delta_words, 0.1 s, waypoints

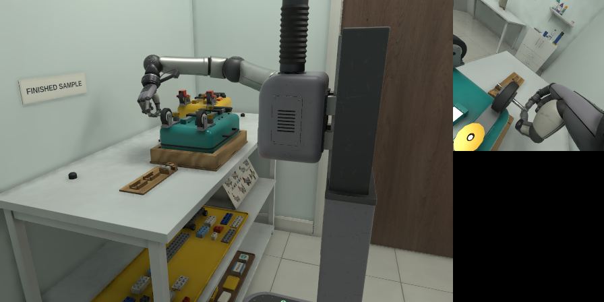R -246 236 1105, 23 97 -10, -38 0 -93, 4, tips 15 26 90, 15 48 92, 6 38 53, -8 36 46. Base. Camera 1153, 0 31 95, 100 1 0

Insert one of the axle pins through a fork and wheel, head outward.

R right 5 near 3 ccw 1 close 4t501504498i500496499m500500500r500500500 B500500500
